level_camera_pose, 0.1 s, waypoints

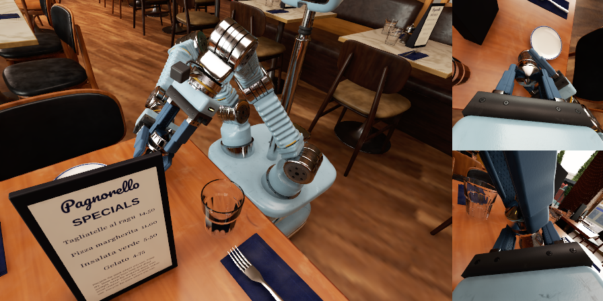R -120 359 386, 10 -1 -99, -79 -60 -7, 51. L -98 325 410, -55 77 -33, -65 -15 74, 48. Camera 454, 5 65 76, 100 -8 0
R470590346510499401421440493051 L475581353445577467435485574048

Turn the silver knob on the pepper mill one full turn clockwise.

R470590346510499401420440492041 L475581353445577467441492580038
